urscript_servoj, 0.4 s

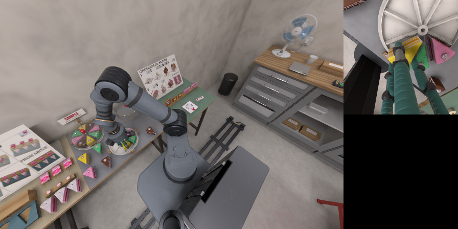R joints 37 -80 36 120 -7 27 -53, 423 129 67, 1 1 -100, 100 -1 1, 39. Torso joints 794. Base. Camera -7 117 799, 43 -42 -80, -70 -72 0
servoj([0.6469, -1.4019, 0.6348, 2.0968, -0.1178, 0.4656, -0.9227])
rq_move(177)
set_torso([0.794])
set_base([0.000, 0.000, 0.0000])

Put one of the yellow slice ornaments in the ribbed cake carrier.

servoj([0.6540, -1.4100, 0.6799, 2.0957, -0.1067, 0.4151, -0.8307])
rq_move(194)
set_base([0.000, 0.000, 0.0001])
